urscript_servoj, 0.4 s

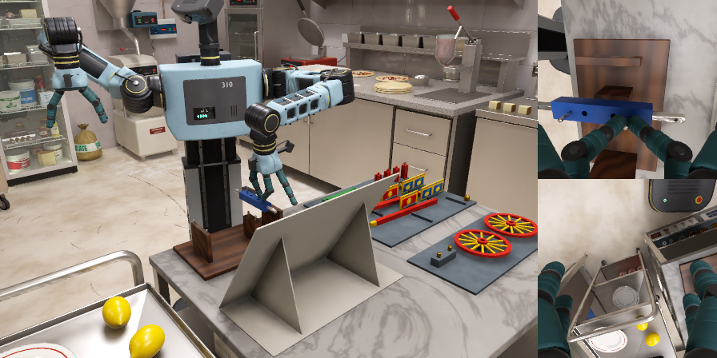R joints 45 132 -19 125 -48 97 104, 264 -396 364, 0 0 -100, 0 100 0, 112, tips 19 -66 131, 19 66 131, -19 66 131, -19 -66 131. L joints 96 23 -99 89 -76 93 85, 443 69 161, -19 9 -98, 93 34 -15, 112, tips 19 92 115, 19 -93 114, -19 -9 130, -19 7 130. Torso joints 716. Base. Camera 1523 -227 645, -90 25 -37, 28 96 -2
servoj([0.7772, 2.3023, -0.3402, 2.1773, -0.8330, 1.6968, 1.8152]) # right
rq_move(0) # right
set_thumb([0.019, -0.066, 0.131]) # right
set_index([0.019, 0.066, 0.131]) # right
set_middle([-0.019, 0.066, 0.131]) # right
set_ring([-0.019, -0.066, 0.131]) # right
servoj([1.6811, 0.3944, -1.7298, 1.5568, -1.3327, 1.6162, 1.4797]) # left
rq_move(0) # left
set_thumb([0.019, 0.092, 0.115]) # left
set_index([0.019, -0.093, 0.114]) # left
set_middle([-0.019, -0.009, 0.130]) # left
set_ring([-0.019, 0.007, 0.130]) # left
set_torso([0.716])
set_base([0.000, 0.000, 0.0000])

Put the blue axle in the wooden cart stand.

servoj([0.7782, 2.3019, -0.3420, 2.1766, -0.8324, 1.6971, 1.8143]) # right
servoj([1.6452, 0.3593, -1.7450, 1.5232, -1.3587, 1.5770, 1.4745]) # left
set_thumb([0.019, 0.092, 0.116]) # left
set_middle([-0.019, 0.005, 0.123]) # left
set_ring([-0.019, -0.005, 0.123]) # left
